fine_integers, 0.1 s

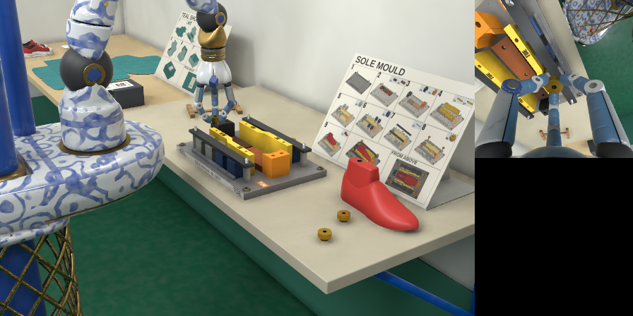R 385 25 974, 0 -1 -100, -51 86 -1, 22, tips 0 -18 146, 15 10 147, -19 11 147. Base. Camera -317 -1254 1487, 47 79 -40, 85 -52 -1
38538,2496,97368,-8346,30282,-90,2230,0,-1776,14632,1545,972,14651,-1864,1058,14659,0,0,0

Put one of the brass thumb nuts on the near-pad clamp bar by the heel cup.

38832,7076,97046,-14811,27671,47,727,0,-535,14088,-105,107,13754,-82,34,13662,0,-10,-1
